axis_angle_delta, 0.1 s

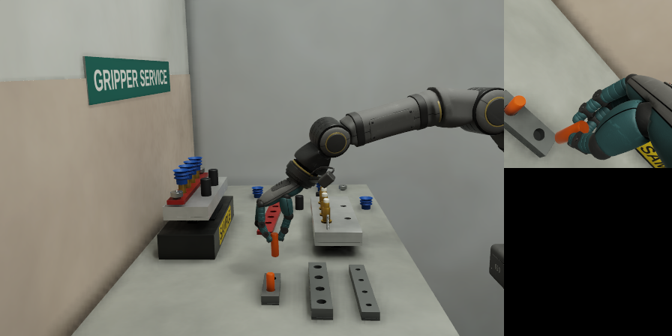R 669 131 101, 0 0 -100, 100 0 0, 7, tips 13 29 104, 20 49 105, 5 47 105. Base. Camera 626 1023 413, 9 -98 -20, -100 -9 -3

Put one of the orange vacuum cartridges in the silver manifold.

position: -2.0 -4.2 3.7; rotation: -0.35 0.92 -0.17 0.1; gripper: 0.0; thumb: 0.1 1.0 -0.3; index: -0.1 -0.6 -0.2; middle: 0.0 -0.5 -0.2
base: 0.0 0.0 0.0
